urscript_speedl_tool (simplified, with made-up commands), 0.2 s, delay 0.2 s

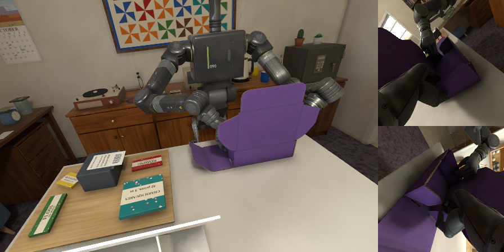R 116 418 524, 6 91 -42, 99 -1 12, 0, tips 18 38 107, 19 51 108, 7 45 62, -10 43 56, -22 42 51. L 323 409 562, -20 97 -14, 96 23 18, 8, tips 15 -29 124, 17 -58 124, 6 -46 60, -10 -43 56, -22 -42 51. Base. Camera 458, -5 49 87, 99 10 0

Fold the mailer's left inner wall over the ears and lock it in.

right: speedl(in_tool([0.000, 0.000, 0.000, 0.00, 0.00, 0.00]), a=5)
right: rq_move(255)
right: set_thumb([0.000, 0.000, 0.000])
right: set_index([0.000, 0.000, 0.000])
right: set_middle([0.000, 0.000, 0.000])
right: set_ring([0.000, 0.000, 0.000])
right: set_little([0.000, 0.000, 0.000])
left: speedl(in_tool([0.000, 0.000, 0.000, 0.00, 0.00, 0.00]), a=5)
left: rq_move(254)
left: set_thumb([0.000, 0.013, 0.005])
left: set_index([0.001, -0.017, 0.005])
left: set_middle([0.000, 0.000, 0.000])
left: set_ring([0.000, 0.000, 0.000])
left: set_little([0.000, 0.000, 0.000])
set_base([0.000, 0.000, 0.00])
